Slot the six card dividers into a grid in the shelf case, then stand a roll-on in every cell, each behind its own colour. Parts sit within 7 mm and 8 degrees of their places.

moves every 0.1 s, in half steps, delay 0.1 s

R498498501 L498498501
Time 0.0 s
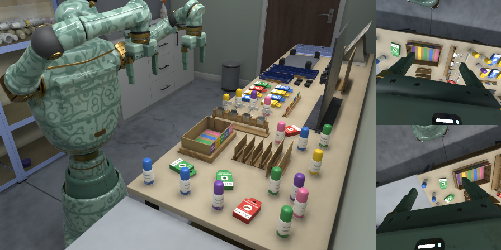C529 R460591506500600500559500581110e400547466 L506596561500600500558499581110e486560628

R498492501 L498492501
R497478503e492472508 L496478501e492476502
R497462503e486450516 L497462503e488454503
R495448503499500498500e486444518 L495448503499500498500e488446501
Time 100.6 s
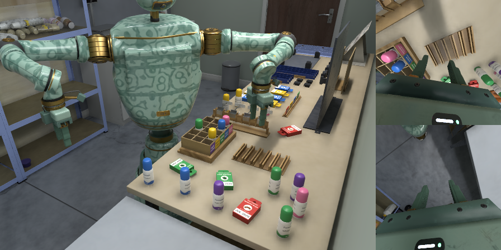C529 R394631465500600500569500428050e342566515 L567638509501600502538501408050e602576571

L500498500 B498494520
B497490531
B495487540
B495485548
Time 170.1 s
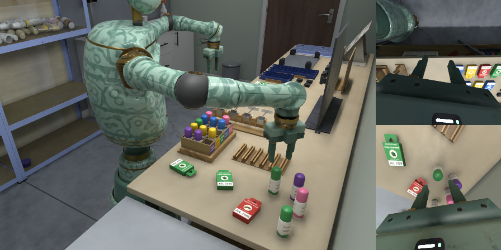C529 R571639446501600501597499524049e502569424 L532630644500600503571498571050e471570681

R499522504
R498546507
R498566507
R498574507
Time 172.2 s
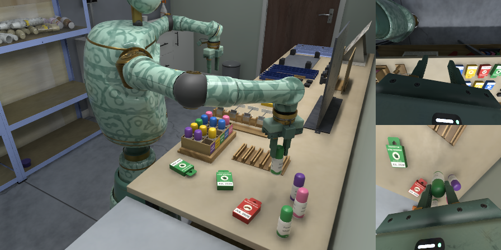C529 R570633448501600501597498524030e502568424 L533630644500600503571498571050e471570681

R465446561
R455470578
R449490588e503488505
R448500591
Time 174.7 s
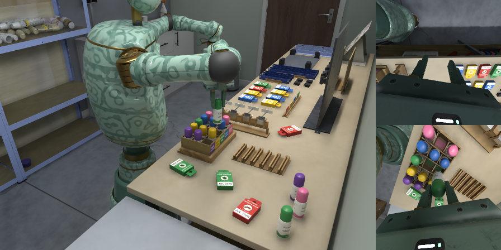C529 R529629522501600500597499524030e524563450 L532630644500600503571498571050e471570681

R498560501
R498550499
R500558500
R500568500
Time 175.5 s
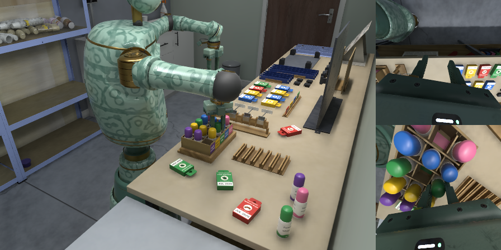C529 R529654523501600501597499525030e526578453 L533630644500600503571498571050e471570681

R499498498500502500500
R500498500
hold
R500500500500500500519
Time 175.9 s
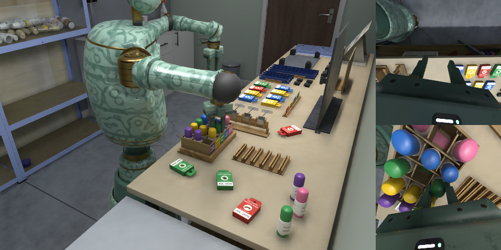C529 R529655522501600501597499524030e526578452 L533630644500600503571498571050e471570681

hold
hold
hold
R498494501
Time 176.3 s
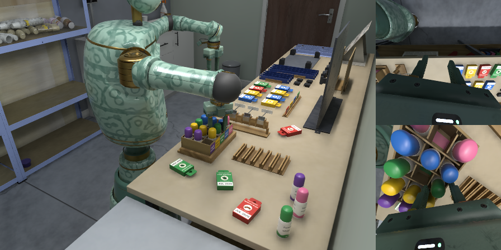C529 R529655522501600501597499524049e526578452 L533630644500600503571498571050e471570681

R498476501
R499454498
R507436488
R518432473
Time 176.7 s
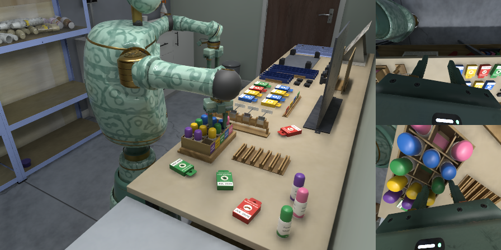C529 R529650522501600501597499524049e526575452 L533630644500600503571498571050e471570681

R536454447
R553482426
R560496416
R560500414500500500500
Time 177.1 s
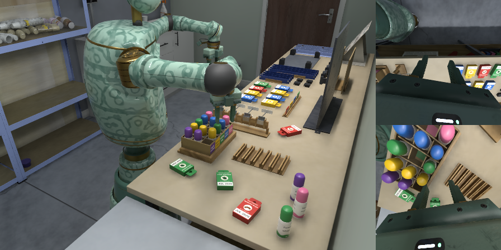C529 R537640511501600501597499524049e519569442 L533630644500600503571498571050e471570681

R560500414
R560498414e468490467
R560498414
R560500416
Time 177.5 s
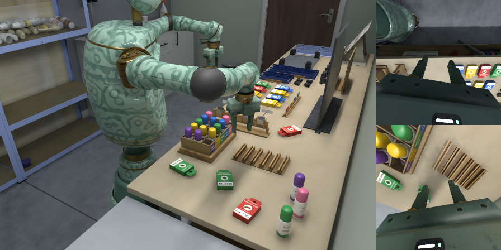C529 R550640492500600501597499524049e511568432 L533630644500600503571498571050e471570681

R560500414
R560500414499500498500
R560498416
R562498415
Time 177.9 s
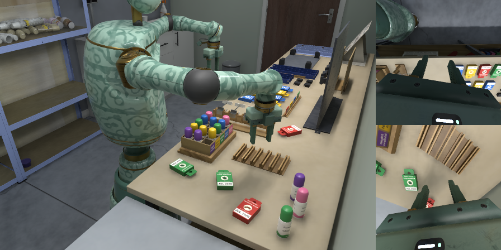C529 R564640473501600501597499524049e507568428 L533630644500600503571498571050e471570681

R562500415500500500500
R560502414
R560504414499500498500
R557510421
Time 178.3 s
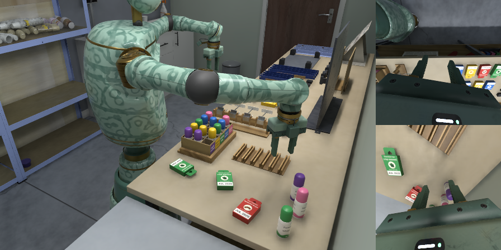C529 R577640453500600501597500524049e510569430 L533630644500600503571498571050e471570681

R543522445
R525530470
R510522489
hold
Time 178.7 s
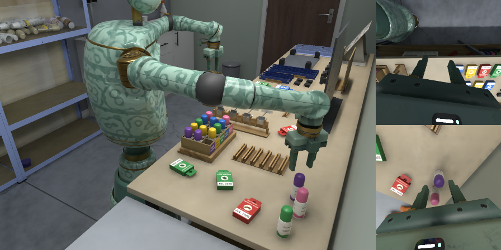C529 R587644440500600502597500524049e515573436 L533630644500600503571498571050e471570681

R500500500
hold
hold
R498514499
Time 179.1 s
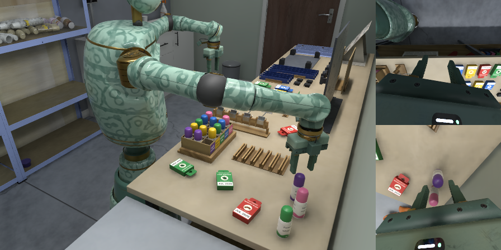C529 R587645440501600501597499524049e516574436 L533630644500600503571498571050e471570681

R497528497
R499542496
R499550498
R500538500
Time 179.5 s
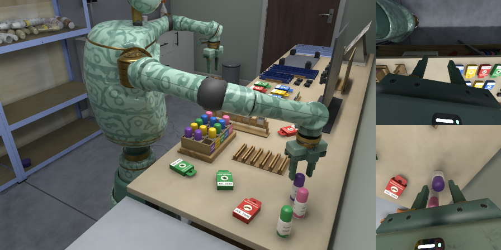C529 R587653439500600501597499524049e516577437 L533630644500600503571498571050e471570681

R498520501
R498508499
hold
hold
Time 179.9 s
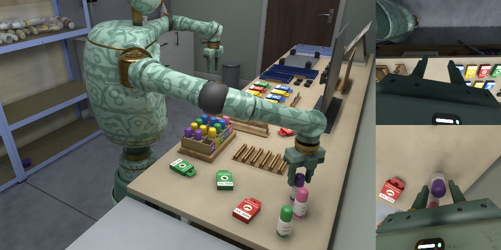C529 R587657439501600501597499524049e517580438 L533630644500600503571498571050e471570681

R500500500500500500476
hold
hold
hold
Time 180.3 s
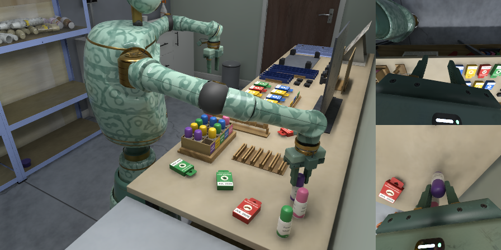C529 R587657439501600501597499524031e517580438 L533630644500600503571498571050e471570681

R498494501
R498476501
R500452500
R498424501
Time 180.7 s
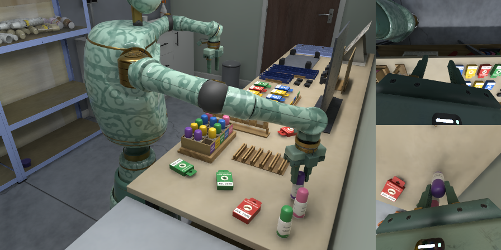C529 R587654439501600501597499524030e516579437 L533630644500600503571498571050e471570681

R496406501
R496398501
R492400508
R472418526
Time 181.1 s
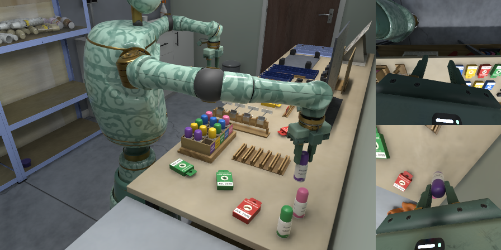C529 R586633439501600501597499524030e514569435 L533630644500600503571498571050e471570681

R448440547
R433466559
R427490567
R424500572
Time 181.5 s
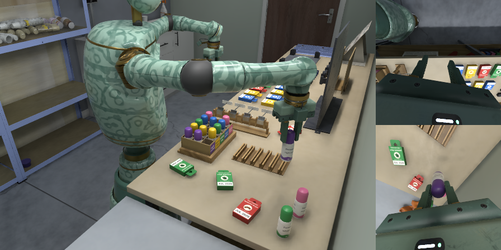C529 R575622450501600500597498524030e506562428 L532630644500600503571498571050e471570681

R422500573e472494481
R422500571
R422500573501500502500
R424502572
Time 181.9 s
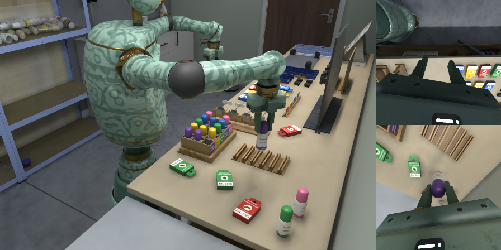C529 R558622466502600500597498524030e499561423 L533630644500600503571498571050e471571681

R423502570
R423500570
R422500573
R422502573
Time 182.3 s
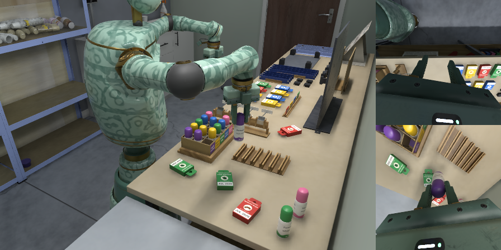C529 R542622481502600500597498524030e498561422 L533630644500600503571498571050e471571681

R424502572
R424500572
R427500569501500502500
R440502555
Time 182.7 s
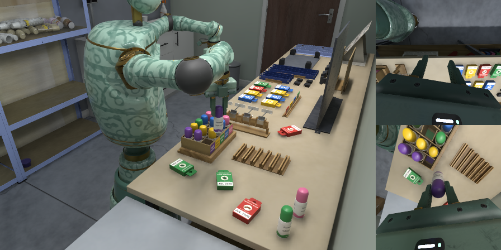C529 R525622497502600501597498524030e503560426 L533630644500600503571498571050e471571681

R455500541
R475500521
R491500506
hold
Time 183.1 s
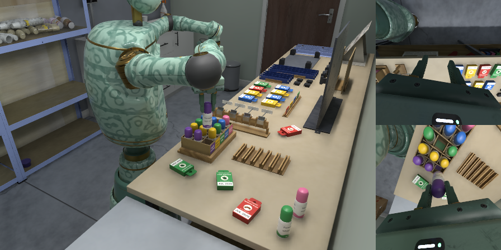C529 R517622504501600501597499524030e509559432 L533630644500600503571498571050e471571681

hold
R500524500499500498500
R501550498
R499566498
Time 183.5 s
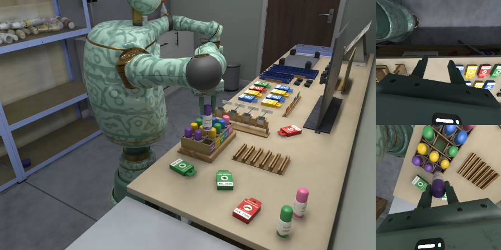C529 R517626504501600501597498524030e509560432 L532630644500600503571498571050e471571681

R500570500e512528507
R500562500e510528506
R498550501e507528504
R498558501e510532506
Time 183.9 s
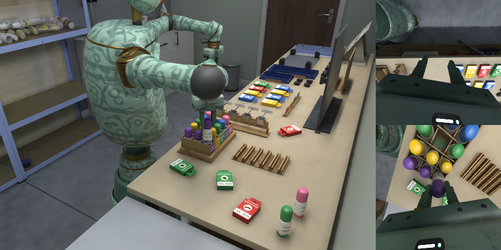C529 R517641504501600501597498524030e512567433 L533630644500600503571498571050e471570681

R500568500
R500556500
R499532498
R498514499
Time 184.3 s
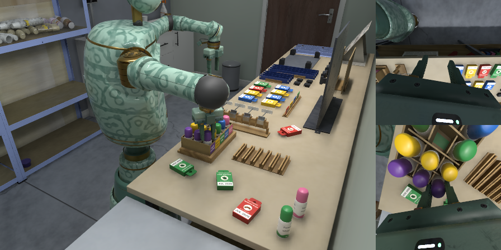C529 R517654504501600501597498524030e514575435 L533630644500600503571498571050e471570681

hold
hold
hold
R500498500500500500519
hold
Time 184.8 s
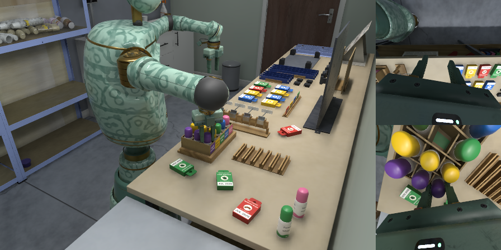C529 R517655504502600501597498524030e514576435 L533630644500600503571498571050e471570681

hold
hold
R498488501
R498466501
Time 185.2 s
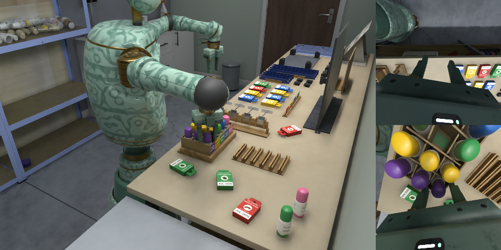C529 R517655504502600501597498524049e514576435 L533630644500600503571498571050e471570681

R503446495
R509434487500502500500
R523442469500510500500
R543468443500522500500
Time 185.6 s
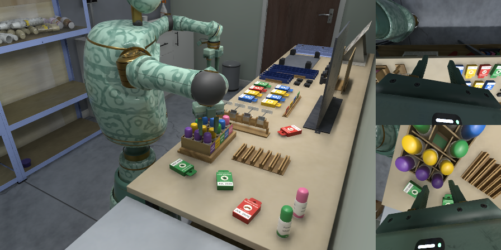C529 R518644503502600501597498523049e512570432 L533630644500600503571498571050e471570681

R557490427500528500500
R563498419500530500500
R565498418500530500500
R565498418500530500500
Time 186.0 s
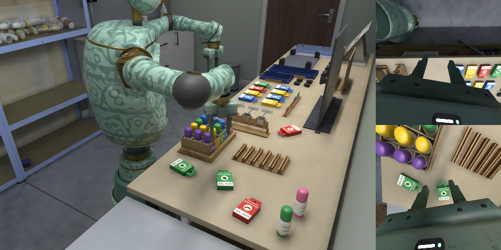C529 R530640488502600501600498504049e500569422 L533630644500600503571498571050e471570681

R565500418500530500500
R565500418499530498500
R565500418498530499500
R565500418498530499500e500496500
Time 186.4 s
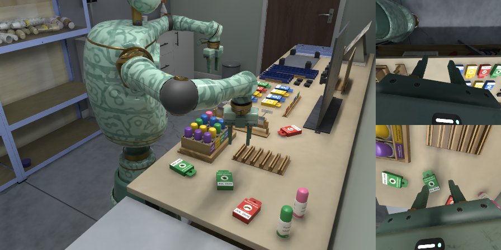C529 R544640470502600501598499481049e493570418 L533630644500600503571498571050e471570681

R567502418499530498500e507494504
R567500418499530498500
R567500416498532501500
R565500417498532501500
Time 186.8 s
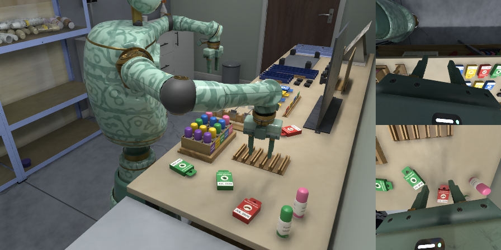C529 R559640452502600501591498459049e494570419 L533630644500600503571498571050e471571681

R565500418498530499500
R567500418499528498500
R562502423499528498500
R553508434498528499500
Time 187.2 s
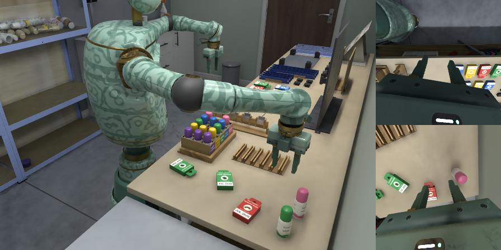C529 R573640433501600501579499439049e502570423 L533630644500600503571498571050e471571681

R541518452498520499500
R525530470498510499500
R512528484
hold
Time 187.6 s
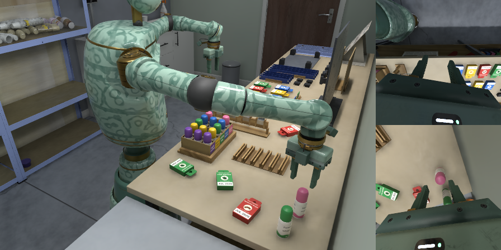C529 R582644422502600500569499428049e510574431 L533630644500600503571498571050e471571681

R502502499
hold
hold
R500528500502500499500
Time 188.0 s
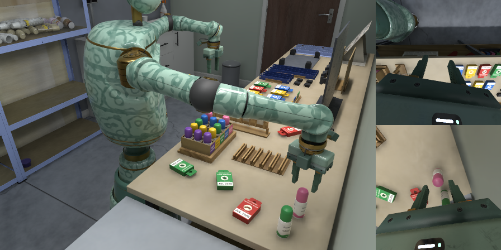C529 R583645421502600499569498428049e511575431 L533630644500600503571498571050e471571681

R500554500502500501500
R500554500502500501500
R500540500
R500520500
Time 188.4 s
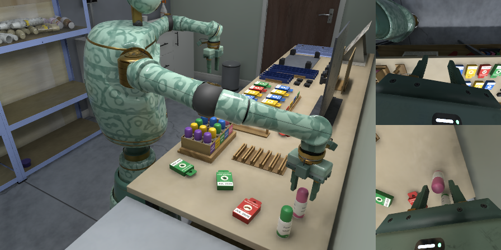C529 R583654422501600501569500428049e513580434 L533630644500600503571498571050e471571681

hold
hold
R500500500500500500476
hold
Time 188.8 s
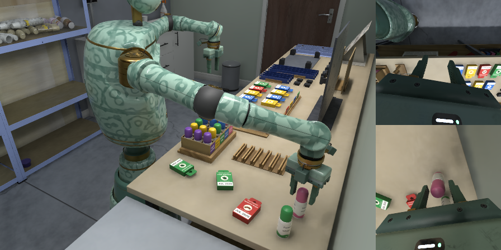C529 R583657422501600501569500428049e514582434 L533630644500600503571498571050e471571681

hold
hold
hold
hold
